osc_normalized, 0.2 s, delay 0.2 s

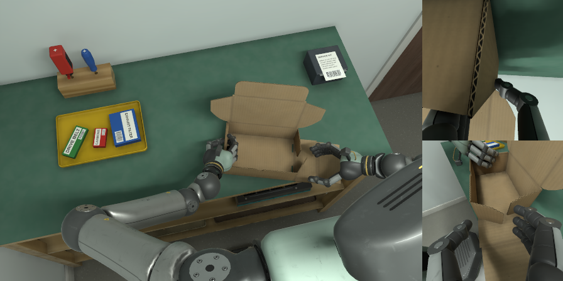R 381 -173 889, 39 75 -54, 89 -45 2, 75, tips 0 -48 145, 23 46 147, 0 45 147, -23 46 147. L 523 89 884, 73 -42 -53, 48 88 -3, 4, tips 0 10 143, 23 -14 145, 0 -11 147, -23 -8 147. Base. Camera 48 245 2004, 40 -9 -91, -22 -98 0

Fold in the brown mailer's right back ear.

[0.108, -0.070, -0.008, 0.117, -0.038, 0.186, -0.20, 0.000, 0.000, 0.000, 0.000, 0.000, 0.000, 0.000, 0.000, 0.000, 0.000, 0.000, 0.000, 0.000, 0.000, 0.000, 0.000, 0.000, 0.000, 1.00, 0.000, 0.000, 0.000, 0.000, 0.000, 0.000, 0.000, 0.000, 0.000, 0.000, 0.000, 0.000, 0.000, 0.000, 0.000]
